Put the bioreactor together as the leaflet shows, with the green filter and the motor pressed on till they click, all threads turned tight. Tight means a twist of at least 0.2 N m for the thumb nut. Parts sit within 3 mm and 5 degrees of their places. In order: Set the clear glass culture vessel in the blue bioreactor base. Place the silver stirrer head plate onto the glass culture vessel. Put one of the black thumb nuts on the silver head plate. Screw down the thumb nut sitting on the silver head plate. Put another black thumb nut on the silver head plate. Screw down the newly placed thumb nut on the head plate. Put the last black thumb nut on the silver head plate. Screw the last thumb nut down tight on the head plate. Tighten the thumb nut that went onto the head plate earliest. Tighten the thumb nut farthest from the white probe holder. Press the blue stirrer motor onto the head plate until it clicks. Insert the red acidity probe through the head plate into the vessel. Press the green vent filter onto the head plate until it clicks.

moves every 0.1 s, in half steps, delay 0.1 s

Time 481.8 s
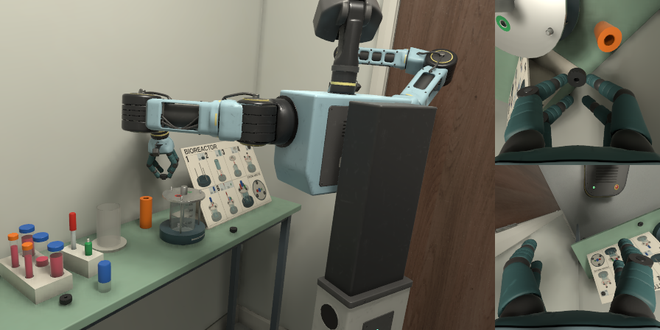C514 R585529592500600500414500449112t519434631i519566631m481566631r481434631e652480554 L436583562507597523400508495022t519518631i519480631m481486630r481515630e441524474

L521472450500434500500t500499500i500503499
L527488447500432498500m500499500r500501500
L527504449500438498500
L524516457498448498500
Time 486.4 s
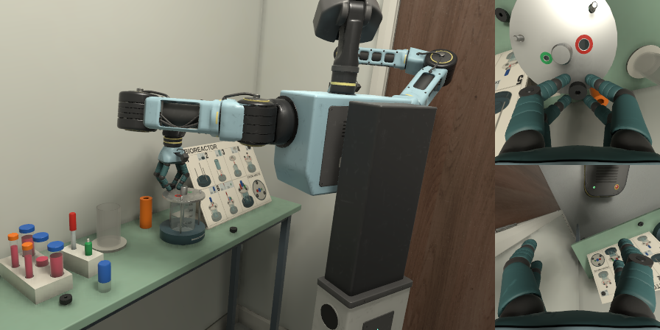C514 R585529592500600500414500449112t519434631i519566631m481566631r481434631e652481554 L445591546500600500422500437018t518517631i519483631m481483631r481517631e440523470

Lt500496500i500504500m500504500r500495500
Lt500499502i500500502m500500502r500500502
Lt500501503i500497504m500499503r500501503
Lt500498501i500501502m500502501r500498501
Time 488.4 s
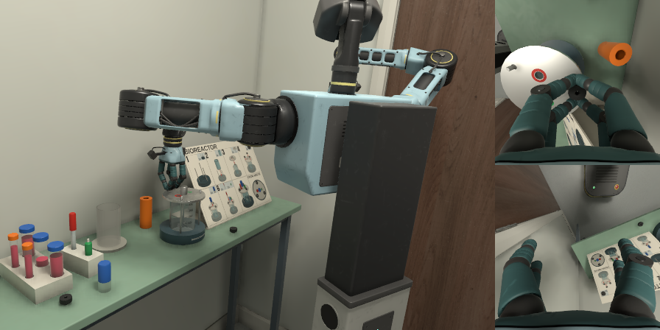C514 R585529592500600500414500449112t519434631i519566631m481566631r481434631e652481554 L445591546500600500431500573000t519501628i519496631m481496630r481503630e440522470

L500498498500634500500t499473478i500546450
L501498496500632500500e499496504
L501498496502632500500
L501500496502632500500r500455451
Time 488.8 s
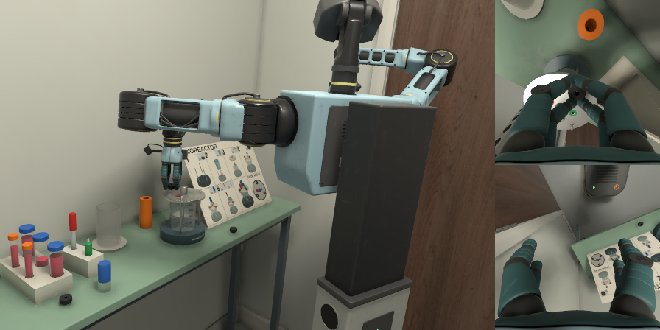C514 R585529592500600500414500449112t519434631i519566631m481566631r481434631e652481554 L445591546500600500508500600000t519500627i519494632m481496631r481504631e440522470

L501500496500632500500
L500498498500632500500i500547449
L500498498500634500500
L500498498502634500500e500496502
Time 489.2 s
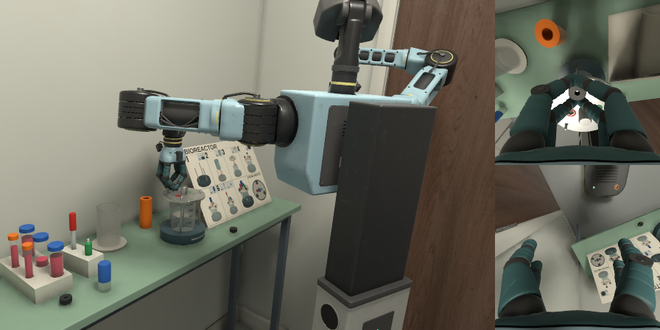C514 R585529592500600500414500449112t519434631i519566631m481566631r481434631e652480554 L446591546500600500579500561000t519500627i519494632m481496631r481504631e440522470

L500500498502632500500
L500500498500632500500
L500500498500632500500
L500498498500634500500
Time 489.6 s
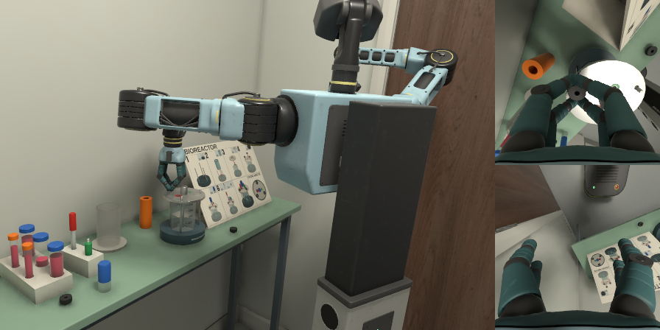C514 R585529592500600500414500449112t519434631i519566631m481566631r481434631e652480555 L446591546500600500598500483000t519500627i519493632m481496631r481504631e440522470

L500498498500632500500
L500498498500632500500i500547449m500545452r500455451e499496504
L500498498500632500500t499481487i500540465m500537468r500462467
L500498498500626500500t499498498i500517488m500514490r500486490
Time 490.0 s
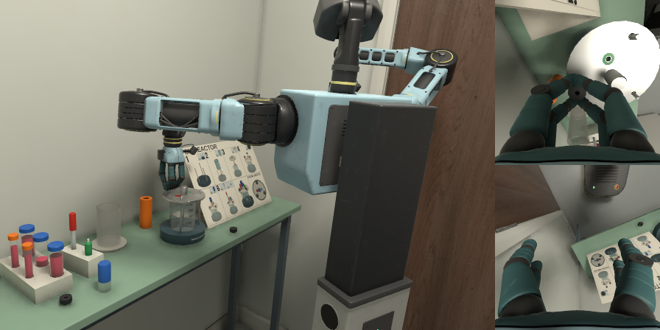C514 R585529592500600500414500449112t519434631i519566631m481566631r481434631e652480555 L445591546500600500553500415000t519500627i519493632m481496631r481504631e440522470

L500498498500588500500t499512504i500496498m500493500r500506500
Lt499513504i500494499m500490501r500509501
Li500492501r500510502
Lt500507502i500493501m500492501
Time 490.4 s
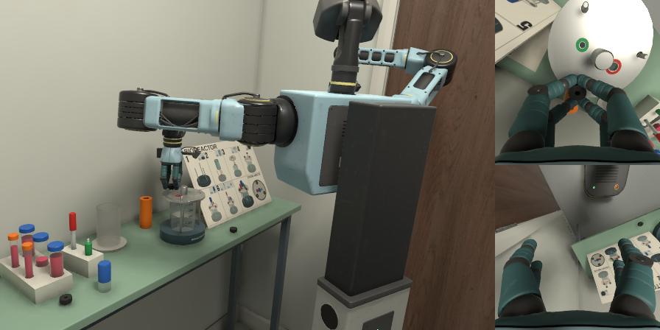C514 R585529592500600500414500449112t519434631i519566631m481566631r481434631e652480554 L445591546500600500497500400001t519509630i519492630m481493630r481508630e440522470

Lt500502500i500497500m500497500r500503500
L500500500500492500500i500499500m500499500r500501500
L502500500500454500500t500499500
L502500498502410500500
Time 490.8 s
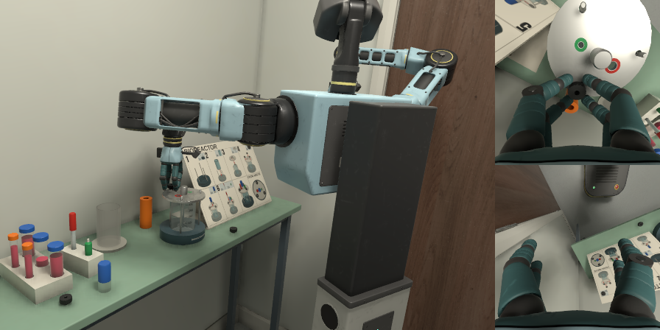C514 R585529592500600500414500449112t519434631i519566631m481566631r481434631e652480554 L445590546500600500498500400012t519514631i519486631m481486631r481514631e440522470

L503500496502380500500e500498502
L501498496500370500500
L500498498500368500500
L500500498500368500500
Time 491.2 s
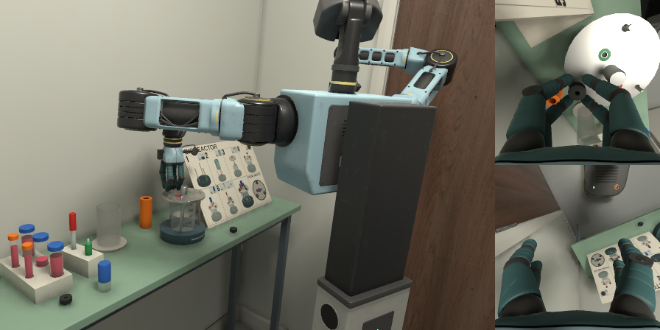C514 R585529592500600500414500449112t519434631i519566631m481566631r481434631e652480555 L445591546500600500559500419011t519514631i519486631m481486631r481514631e440522470

L500500498500368500500
L500498498500368500500e500498502
L500498498500366500500
L502498498500366500500
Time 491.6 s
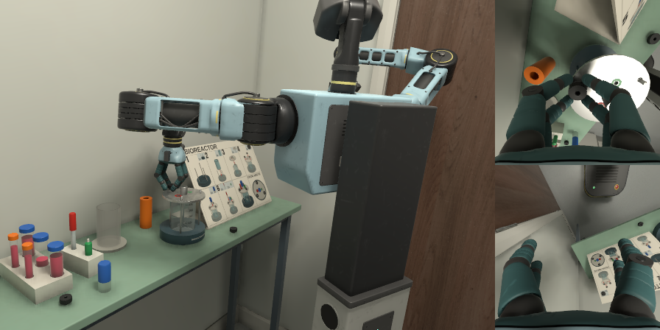C514 R585529592500600500414500449112t519434631i519566631m481566631r481434631e652480555 L445591546500600500599500489011t519514631i519486631m481486631r481514631e440522470

L502498498500368500500
L502500498500368500500e500498502
L500500498500368500500
L500498498500368500500
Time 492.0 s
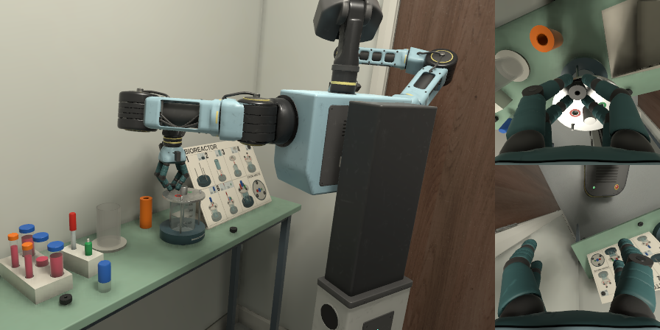C514 R585529592500600500414500449112t519434631i519566631m481566631r481434631e652480554 L445591546500600500575500567011t519514631i519486631m481486631r481514631e440522470

L500498498500366500500
L502498498500366500500e499498504
L502500498500368500500
L500500498500368500500
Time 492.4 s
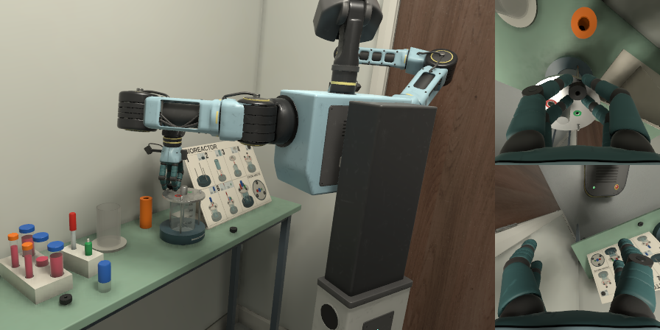C514 R585529592500600500414500449112t519434631i519566631m481566631r481434631e652480554 L445591546501600500500500600011t519514631i519486631m481486631r481514631e440522470

L500498498500368500500
L500498498500368500500
L502498498500368500500e499496506
L500500498498366500500
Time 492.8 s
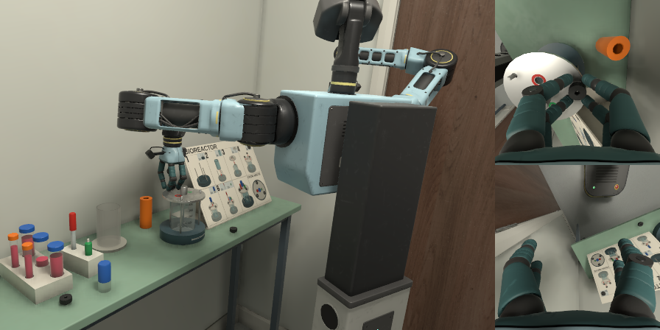C514 R585529592500600500414500449112t519434631i519566631m481566631r481434631e652481554 L445590546500600501426500568011t519514631i519486631m481486631r481514631e440523470

L500500498500366500500
L500500498500368500500
L502498498500368500500
L502498498500368498500e499498504
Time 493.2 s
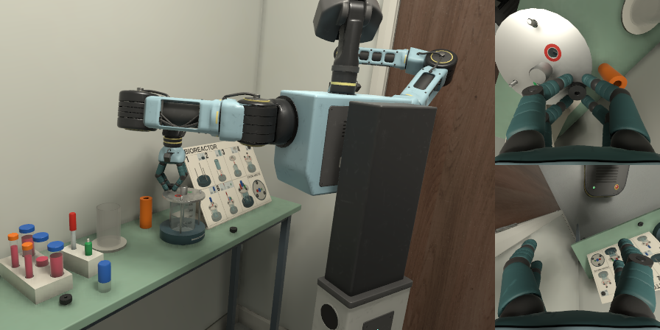C514 R585529592500600500414500449112t519434631i519566631m481566631r481434631e652481554 L445591546500600500400500490011t519514631i519486631m481486631r481514631e440522470

L500498498500368498500
L500498498500382500500t500495500i500505500m500505500r500495500
L500500498500460500500
L502500498500548500500t500495500i500505500m500505500r500494500
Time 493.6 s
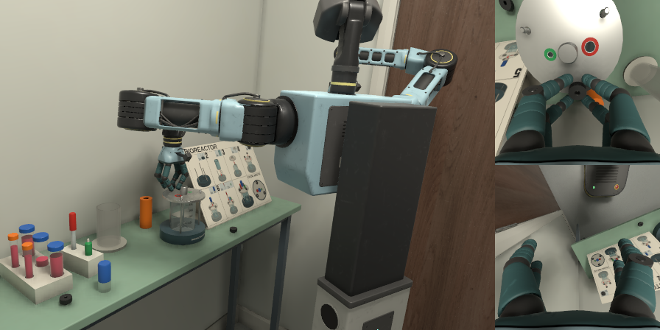C514 R585529592500600500414500449112t519434631i519566631m481566631r481434631e652481554 L445590546500600500438500421009t519512631i519487631m481487631r481513631e440522470

L500500498500608500500t500495500i500505500m500505500r500494500
L500498498500628500500t500495500i500505500m500505500r500495500e499496504
L500498498500632500500t500494497i500510496m500509496r500489495
L500498498500632500500t500479487i500531479m500530480r500469479
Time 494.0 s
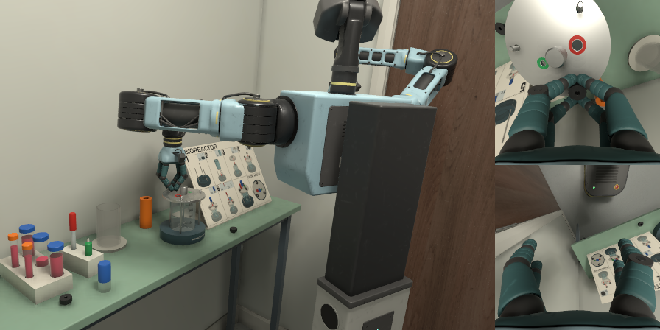C514 R585529592500600500414500449112t519434631i519566631m481566631r481434631e652481554 L445591546500600500410500457000t519506631i519492632m481493631r481507632e440522470

L500498498502632500500t500469476i500545459m500543460r500456458
L502498498502634500500t500467472i500547451m500545452r500454451
L503498496502634500500t499468473m500544453e499496504
L503498496500632502500t499468474
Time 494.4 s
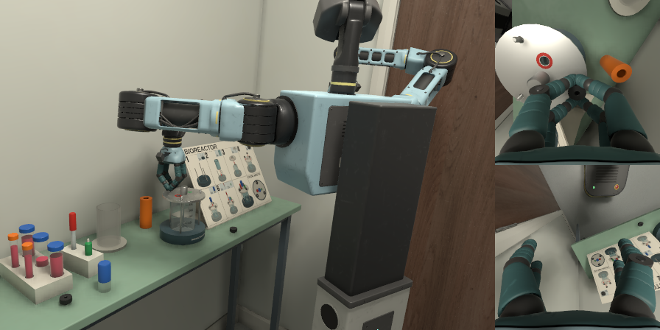C514 R585529592500600500414500449112t519434631i519566631m481566631r481434631e652481554 L445591546501600500407500538000t519503629i519494631m481496630r481505631e440523470

L500498498500632502500
L500498498500632500500t500471477
L501498496500634500500
L501498496502634500500
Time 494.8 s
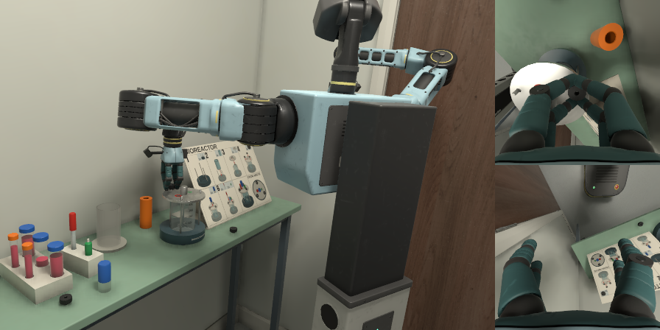C514 R585529592500600500414500449112t519434631i519566631m481566631r481434631e652480554 L445591546500600500466500594000t519499627i519493631m481496630r481505631e440522470

L501498496502634500500e500496502
L501498496500632500500i500547450
L500498498500632500500
L500498498500632500500
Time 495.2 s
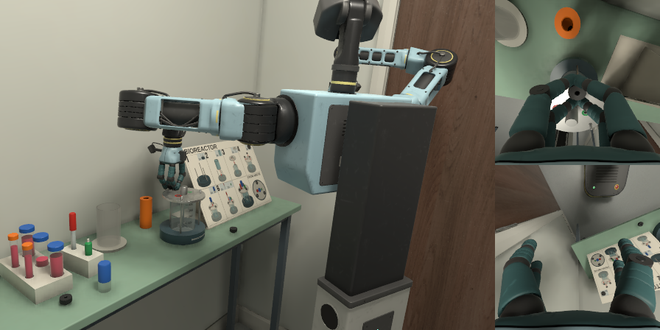C514 R585529592500600500414500449112t519434631i519566631m481566631r481434631e652480555 L446591546500600500547500588000t519500627i519493632m481496630r481505631e440522470

L500498498502632500500
L500498498502634500500
L500498498502634500500
L500498498500632500500e499496504
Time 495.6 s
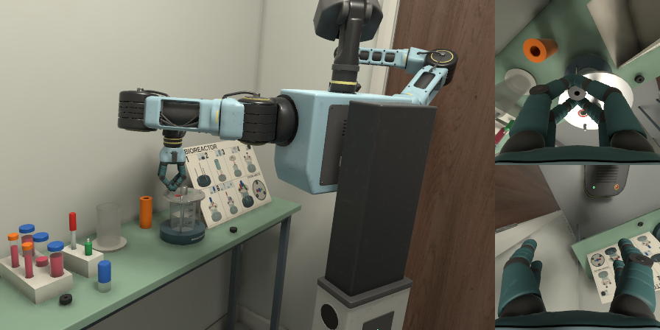C514 R585529592500600500414500449112t519434631i519566631m481566631r481434631e652480555 L446591546500600500597500524000t519500627i519492632m481496630r481505631e440523470

L500498498500632500500
L500496498500632500500
L500496498500634500500
L500498498500634500500m500544454r500455452
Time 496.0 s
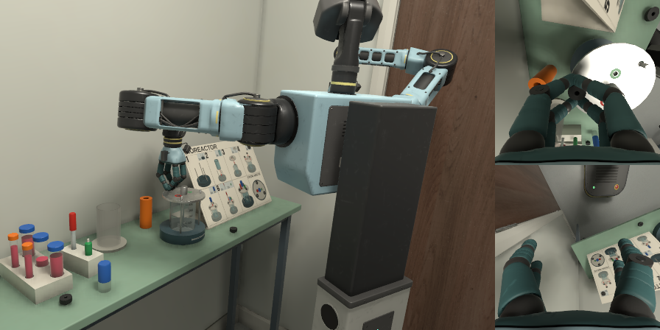C514 R585529592500600500414500449112t519434631i519566631m481566631r481434631e652480554 L446591546500600500583500444000t519500627i519492632m481496630r481505631e440522470

L500498498500632500500t499480486i500540465m500536469r500463467e499496504
L500498498500624500500t499498498i500517488m500513491r500486490
L500498498500586500500t499512503i500497498m500493500r500506499
L500496498500544500500t500514504i500493500m500491501r500508501
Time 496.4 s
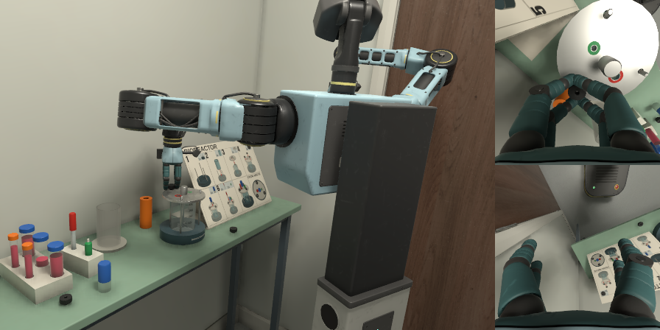C514 R585529592500600500414500449112t519434631i519566631m481566631r481434631e652480554 L445591546500600500516500401000t519500627i519493631m481495630r481505631e440522470

L500496498t500512504r500507501
Lt500508502i500493501
Lt500502501i500497501
L502500498500492500500i500499500
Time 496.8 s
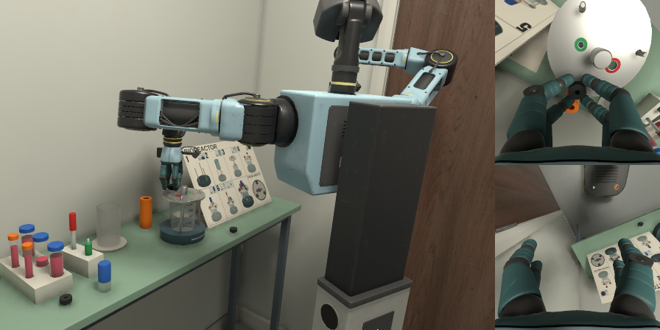C514 R585529592500600500414500449112t519434631i519566631m481566631r481434631e652480554 L445590546500600500496500400010t519514631i519487631m481488631r481513631e440522470

L502500498500452500500t500499500
L502500498500410500500
L500498498500380500500
L500498498502370500500e500498502
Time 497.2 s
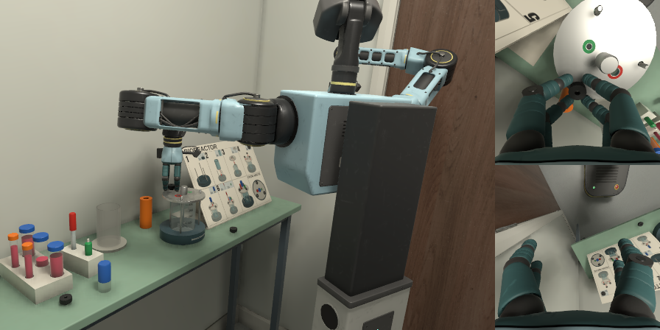C514 R585529592500600500414500449112t519434631i519566631m481566631r481434631e652480554 L445591546500600500522500402011t519514631i519486631m481487631r481513631e440522470

L500498498502368500500
L500500498500368500500
L500500498500366500500
L502500498500366500500e499498504
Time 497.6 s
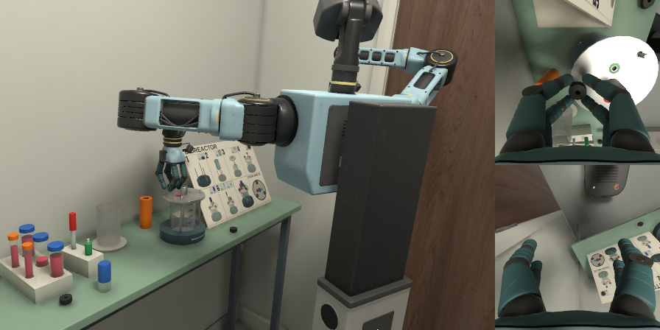C514 R585529592500600500414500449112t519434631i519566631m481566631r481434631e652480555 L445591546500600500586500450011t519514631i519486631m481487631r481513631e440522470

L502498498500368500500
L502498498500368500500
L501498496500368500500
L501498496500368500500
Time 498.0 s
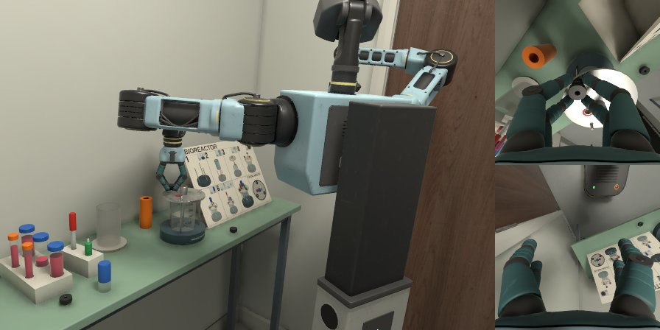C514 R585529592500600500414500449112t519434631i519566631m481566631r481434631e652480554 L445591546500600500595500531011t519514631i519486631m481487631r481513631e440522470

L500498498500368500500e500498502
L500500498500366500500
L502500498500366500500
L502500498500368500500
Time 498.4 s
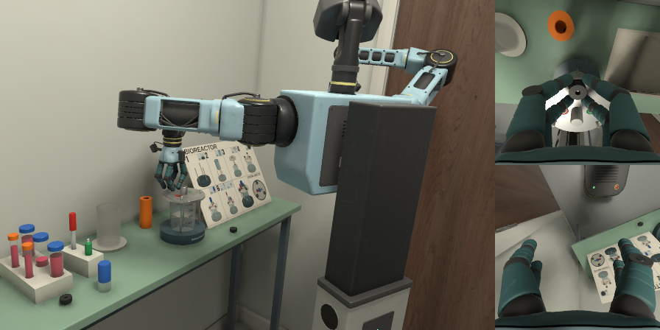C514 R585529592500600500414500449112t519434631i519566631m481566631r481434631e652480554 L445590546500600500541500591011t519514631i519486631m481487631r481513631e440522470

L502498498500368500500e499498504
L500498498500368500500
L500498498500368500500
L500500498500368500500
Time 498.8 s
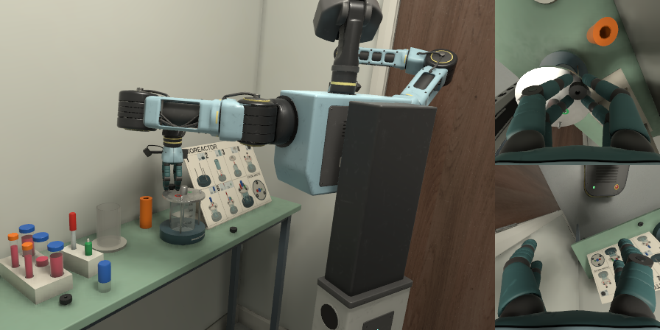C514 R585529592500600500414500449112t519434631i519566631m481566631r481434631e652481554 L445591546500600500460500592011t519514631i519486631m481487631r481513631e440522470

L500500498500366500500e499498506
L500498498500366500500
L502498498500368500500
L502498498500368500500
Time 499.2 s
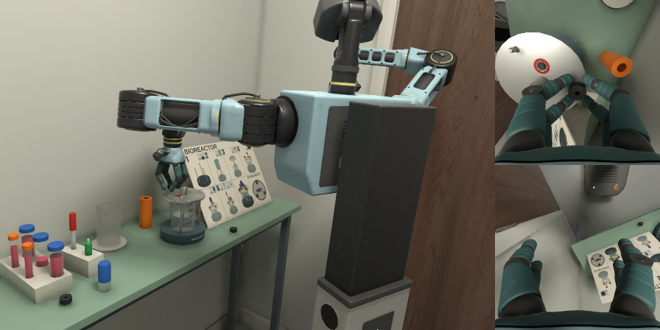C514 R585529592500600500414500449112t519434631i519566631m481566631r481434631e652481554 L445591546500600500405500531011t519514631i519486631m481487631r481513631e440522470

L500500498500368500500
L500500498500368498500e499498504
L500500498500368498500
L500498498500382500500t500494500i500505500m500504500r500495500
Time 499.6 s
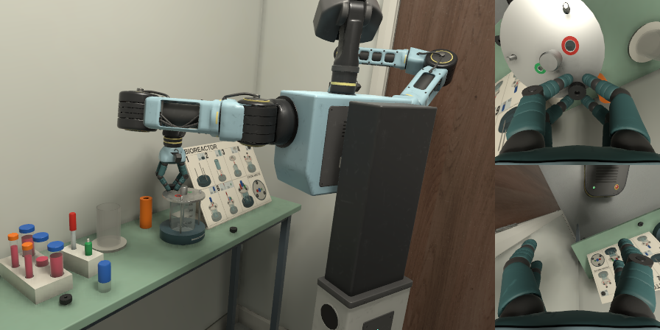C514 R585529592500600500414500449112t519434631i519566631m481566631r481434631e652481554 L445591546500600500413500451011t519514631i519486631m481487631r481513631e440522470

L502498498500460500500
L502498498500548500500t500494500i500505500m500504500
L500498498500608500500t500494500i500505500m500504500r500495500
L500498498500628500500i500505500m500504500r500495500e499496504
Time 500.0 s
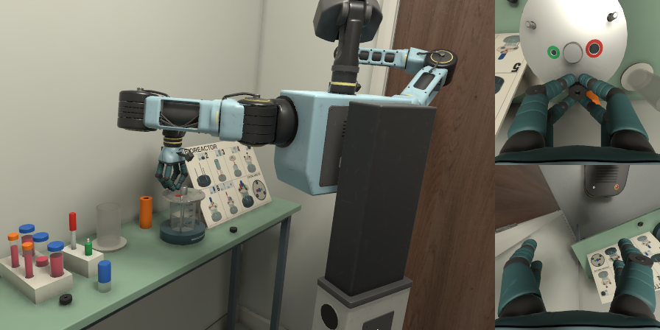C514 R585529592500600500414500449112t519434631i519566631m481566631r481434631e652481554 L446591546500600500433500426001t519508631i519490631m481490631r481509631e440522470

L500500498500632500500m500504500
L502500498500632500500t500491496i500513494m500511495r500488495
L502500498500632500500t500480488i500530481m500528483r500471482
L500500498500632500500t499473481i500539469m500537471r500462469
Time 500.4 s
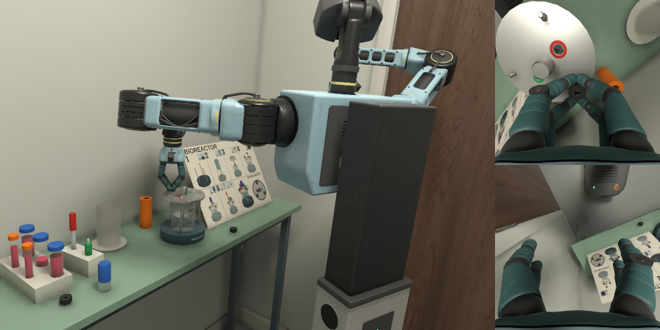C514 R585529592500600500414500449112t519434631i519566631m481566631r481434631e652480554 L445591546500600500400500497000t519505632i519492632m481494631r481506632e440522470

L500498498502634500500t499468474i500545456m500543458r500456456
L500498498502634500500t499467471i500547450m500544453r500455451e500496502
L500498498502634500500t499468472
L500498498500632502500
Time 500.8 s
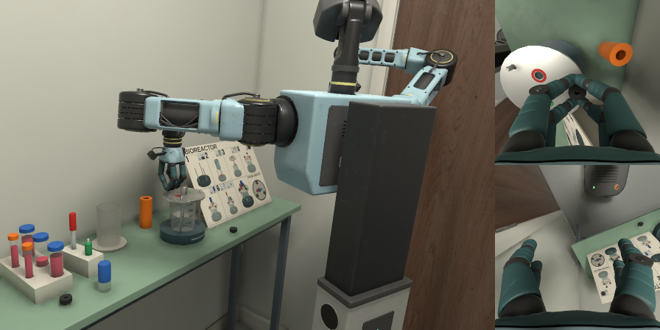C514 R585529592500600500414500449112t519434631i519566631m481566631r481434631e652480554 L445591546500600500431500572000t519502629i519493631m481496630r481505631e440522470

L500498498500632502500t500469474m500543454
L500498498500632500500
L500498498500632500500
L500498498500632500500t499469474e500496502
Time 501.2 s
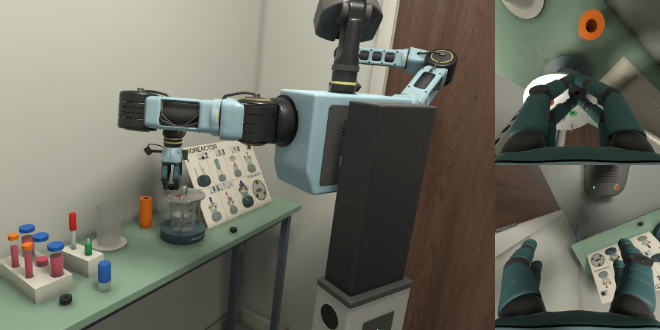C514 R585529592500600500414500449112t519434631i519566631m481566631r481434631e652480555 L445591546500600500507500600000t519501629i519493631m481496630r481505631e440522470

L500498498502634500500
L500498498500634500500
L500498498500634500500
L500498498500632500500
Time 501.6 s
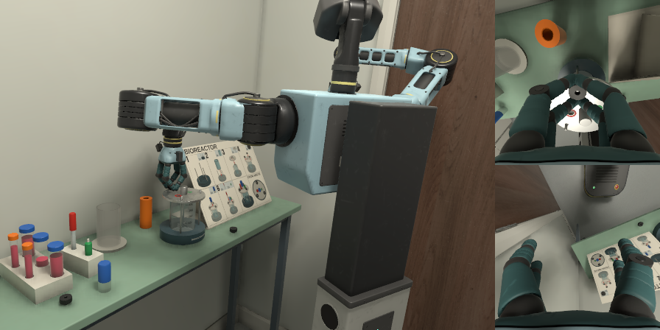C514 R585529592500600500414500449112t519434631i519566631m481566631r481434631e652480555 L445591546500600500579500561000t519501629i519493631m481496630r481505631e440522470

L500498498500632500500
L500498498500632500500e500496502
L500498498500634500500
L502498498500634500500
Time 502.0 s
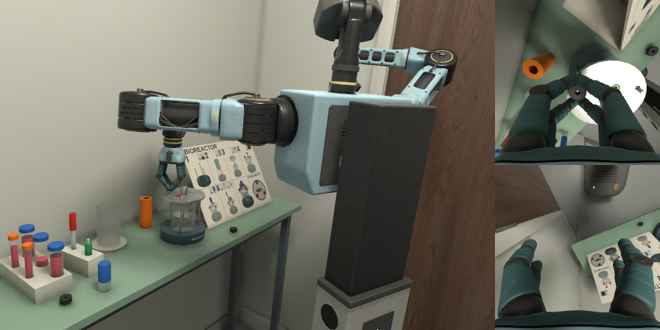C514 R585529592500600500414500449112t519434631i519566631m481566631r481434631e652480555 L445591546500600500599500483000t519501629i519493631m481496630r481505631e440522470

L502498498500632500500
L500498498500632500500i500547451m500543455r500455452
L500498498500632500500t499477483i500539466m500535469r500463467e499496504
L500498498500626500500t499496496i500517489m500513491r500485490
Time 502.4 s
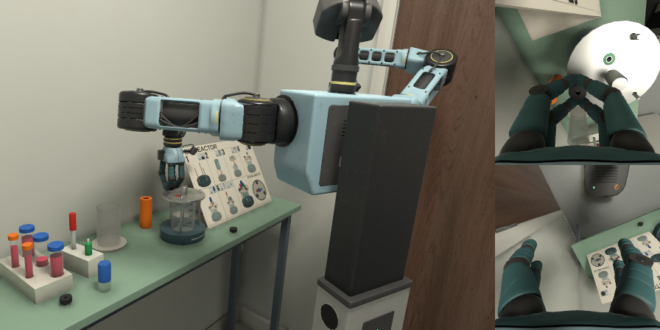C514 R585529592500600500414500449112t519434631i519566631m481566631r481434631e652480555 L445591546500600500553500415000t519501629i519493631m481496630r481505631e440522470

L500498498500586500500t499510501i500496499m500493500r500506499
L501498496500542500500t499511501i500493500m500491501r500508500
Lt500508502
Lt500505501
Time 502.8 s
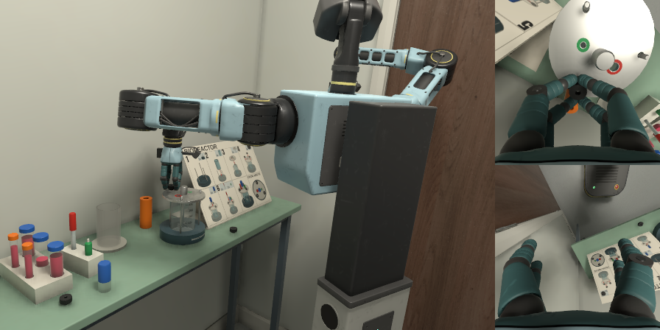C514 R585529592500600500414500449112t519434631i519566631m481566631r481434631e652480554 L445591546500600500498500400002t518510630i519491630m481492630r481509630e440522470

L502498498500500500500t500501501
L502498500500492500500
L500498500500454500500
L500500498500410500500
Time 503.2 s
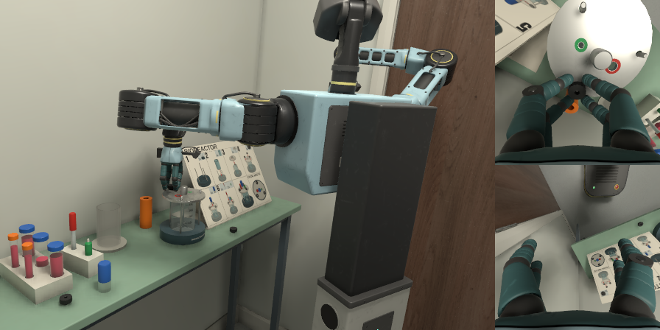C514 R585529592500600500414500449112t519434631i519566631m481566631r481434631e652480554 L445591546500600500498500400011t518514631i519487631m481487631r481513631e440522470

L501500496500380500500
L503498496500370500500e499498504
L502498498500368500500
L500498498500368500500
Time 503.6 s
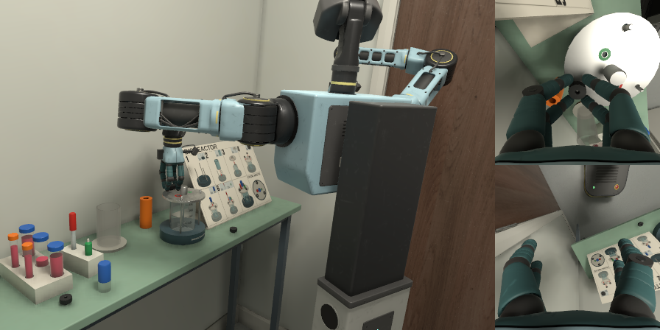C514 R585529592500600500414500449112t519434631i519566631m481566631r481434631e652480554 L445591546500600500559500419011t518513631i519486631m481487631r481513631e440522470

L500500498500368500500
L500500498502368500500
L500500498502366500500e500498502
L500498498500366500500
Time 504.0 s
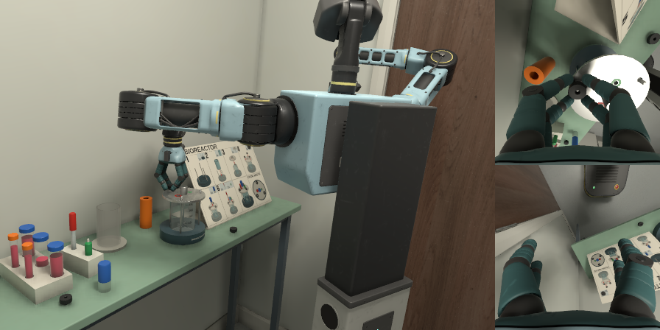C514 R585529592500600500414500449112t519434631i519566631m481566631r481434631e652480554 L445591546500600500599500489011t518513631i519486631m481487631r481513631e440523470

L502498498500368500500
L502498498500368500500
L502498498500368500500e499498504
L500498498500368500500
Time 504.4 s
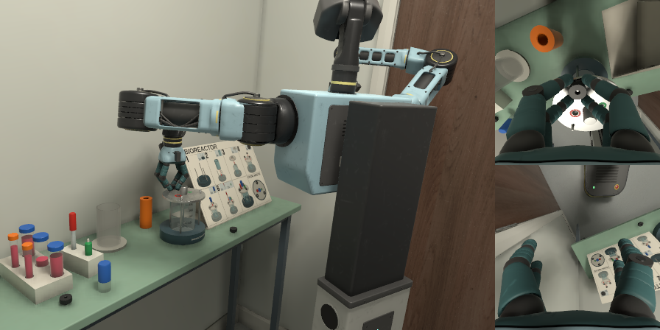C514 R585529592500600500414500449112t519434631i519566631m481566631r481434631e652480555 L445591546500600500575500567011t518513631i519486631m481487631r481513631e440522470

L500500498500368500500
L500500498500368500500
L500500498500366500500
L502498498500366500500e499496504
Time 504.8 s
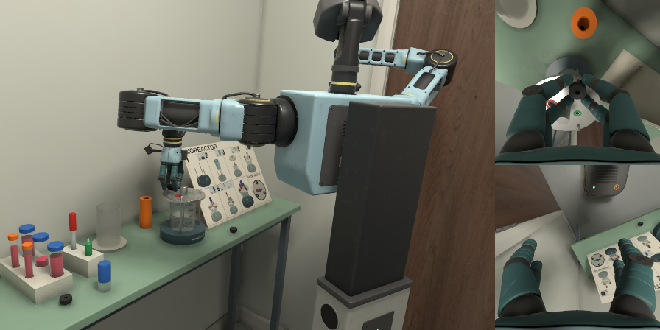C514 R585529592500600500414500449112t519434631i519566631m481566631r481434631e652480554 L445591546500600500501500600011t518513631i519486631m481487631r481513631e440522470

L502498498500368500500
L502498498500368500500
L500500498500368500500
L500500498500368500500
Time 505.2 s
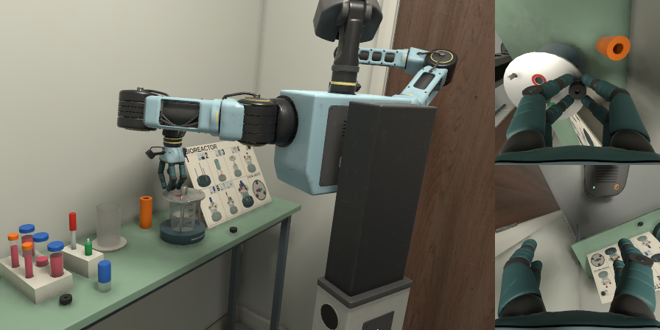C514 R585529592500600500414500449112t519434631i519566631m481566631r481434631e652480554 L446591546500600500426500568011t518513631i519486631m481487631r481513631e440522470

L500498498500368500500e499498504
L500498498500366500500
L502498498500366500500
L500500498500368500500
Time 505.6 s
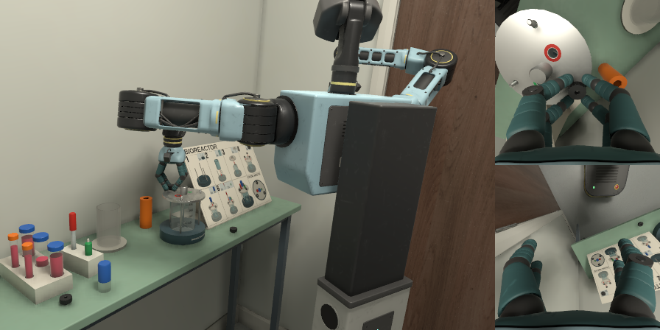C514 R585529592500600500414500449112t519434631i519566631m481566631r481434631e652481554 L445591546500600500400500491011t518513631i519486631m481487631r481513631e440522470

L500500498500368498500e499498504
L500498498500382498500t500494499i500505500m500504500r500496500
L500498498500460500500
L502498498500548500500t500495500i500505500m500504500r500496500
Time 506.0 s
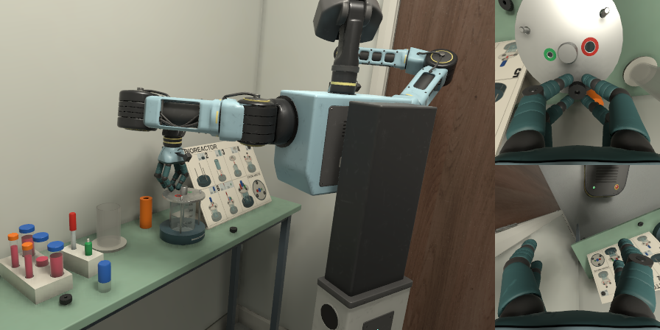C514 R585529592500600500414500449112t519434631i519566631m481566631r481434631e652480554 L445591546500600500438500421008t518512631i519487631m481488631r481513631e440522470

L502500498500608500500i500505500m500504500r500496500
L502500498502628500500t500501500i500505500m500504500r500496500
L500500498502632500500t500502500m500504500r500495500e500498502
L500498498500632500500t500492497i500511495m500509496r500490495
